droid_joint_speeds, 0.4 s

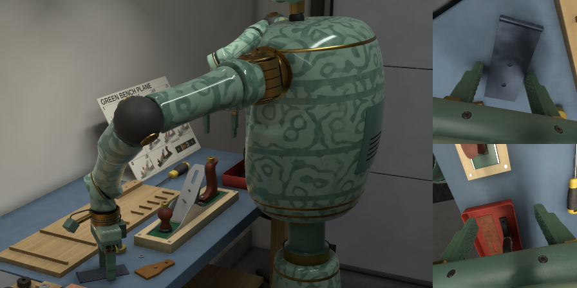R joints 102 47 -111 131 109 -88 20, 374 -177 1073, 1 1 -100, 100 1 1, 80. L joints 84 72 -125 105 86 -56 106, 374 415 894, 1 0 -100, 76 -65 1, 59. Torso joints 457. Base. Camera -453 1501 1616, 43 -85 -30, -89 -45 0

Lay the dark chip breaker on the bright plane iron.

[0.00, 0.00, 0.00, 0.00, 0.00, 0.00, 0.00, 0.27, -0.01, -0.01, 0.00, -0.02, 0.00, 0.02, -0.01, 0.46, 0.000, 0.000, 0.000, 0.000]
